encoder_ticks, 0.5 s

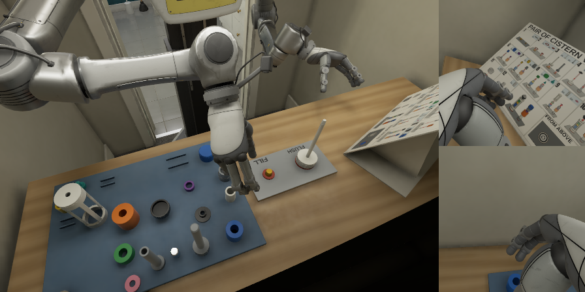R joints 64 44 -78 122 27 -88 131, 627 -60 201, 19 33 -92, 87 -49 0, 64, tips 12 10 134, 26 91 135, 7 91 135, -11 44 71. L joints -32 18 -20 132 -54 -60 141, 399 361 133, 89 -6 -46, -7 -100 0, 104, tips 9 10 133, 25 -112 135, 6 -113 135, -11 -113 131. Torso joints 785. Base. Camera 845 -191 600, -59 18 -79, 33 94 -3
2778,2552,1155,3439,2357,1048,3538,64,12,10,134,26,91,135,7,91,135,-11,44,71,1684,2253,1822,3553,1431,1366,3657,104,9,10,133,25,-112,135,6,-113,135,-11,-113,131,785,0,0,2048

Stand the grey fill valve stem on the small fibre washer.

2738,2744,1189,3399,2392,1297,3392,65,12,10,134,26,91,135,7,91,135,-11,44,71,1685,2252,1821,3555,1433,1362,3654,104,9,10,133,25,-112,135,7,-113,135,-11,-113,131,784,0,0,2048
